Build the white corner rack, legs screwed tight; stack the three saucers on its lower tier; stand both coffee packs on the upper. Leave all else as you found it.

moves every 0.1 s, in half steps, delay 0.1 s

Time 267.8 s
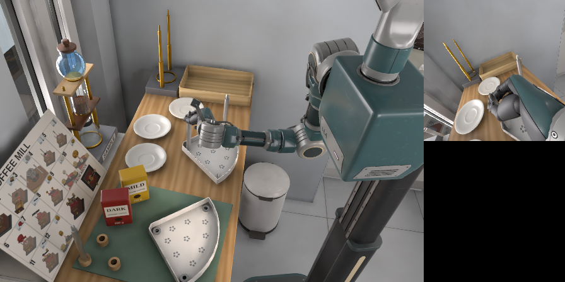C544 R489709496432554550559499581001t516537623i521550625m504557625r487556622l472551609e587696457

R508510492498530500500
R507510489498536500500
R507510489498538501500e443506465
R507508489498540501500
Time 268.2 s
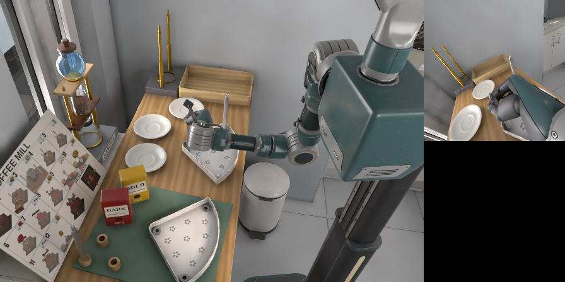C544 R489709496445554563575499566001t516538623i521550625m504557625r487556622l472551609e577697450

R505508489498540501500
R503508486498538500500t503536480i498483491r502491496
R503508488498538500500
R503508488500538502500e438490461
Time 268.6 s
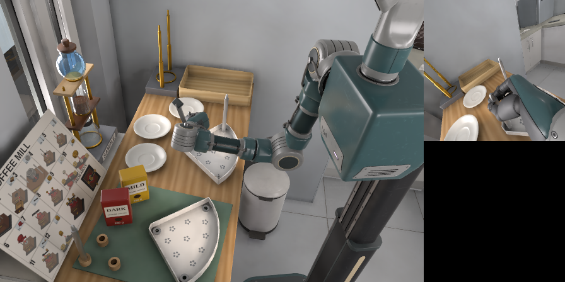C544 R489709496461555574588499547000t516538623i521549624m504555625r488557622l472551609e567697446

R501508490500536502500t503534481r501490495e439488456
R503506488500524502500e459490465
R503506488
Rt503534482i497483492r501490495l500499500
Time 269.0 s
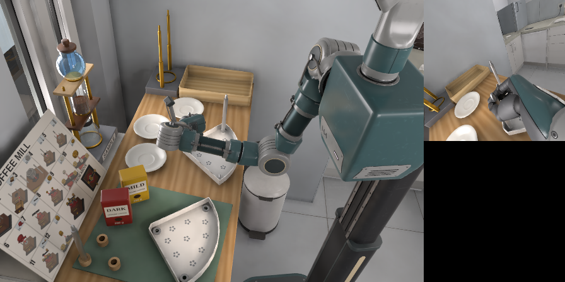C544 R489709496476554581596499529000t516540622i522548624m504554624r488558622l472551609e556695439

hold
hold
R502498499500500500500i497481491r501491496
hold
hold
